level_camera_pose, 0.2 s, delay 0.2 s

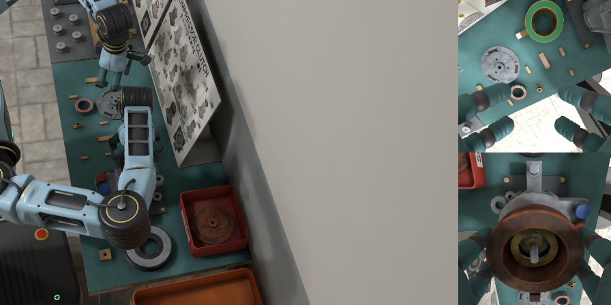R -52 1362 887, 0 100 0, -96 0 -27, 79, tips 19 -47 131, 19 48 131, -19 48 131, -19 -48 131. L -121 1318 1082, 0 100 0, -24 0 -97, 39, tips 19 28 112, 19 -28 112, -19 -27 112, -19 27 112. Base. Camera 1553, 11 82 55, 99 -13 0
R487840472500600500404500473079t500500500i500500500m500500500r500500500 L470829521500600500476500403039t500500500i500500500m500500500r500500500 B500500500

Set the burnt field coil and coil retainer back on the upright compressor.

R487841472500600500404500473065t500537493i503445484m503445484r503554484 L470829521500600500476500403040t500500501i500499500r500500499
